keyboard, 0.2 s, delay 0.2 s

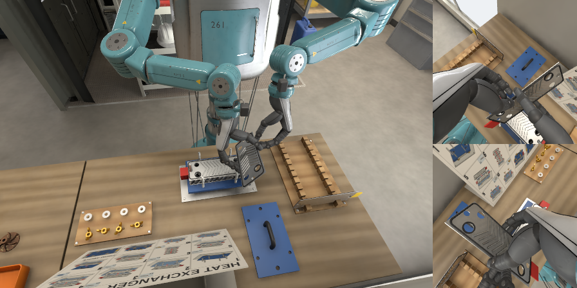R 95 513 358, 73 66 -19, -69 68 -25, 71, tips 15 4 125, 24 90 125, 7 90 125. L 132 490 394, -65 69 -32, -76 -62 21, 8, tips 14 -37 124, 23 -60 125, 6 -60 124. Base. Camera 733, 1 79 62, 100 -2 0

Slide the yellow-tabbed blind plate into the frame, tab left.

R> a12 f10 w7 k4 q13 j8 x14 L> d43 f15 s13 k4 e11 l10 z4 index 1 -1 0 middle 1 0 1
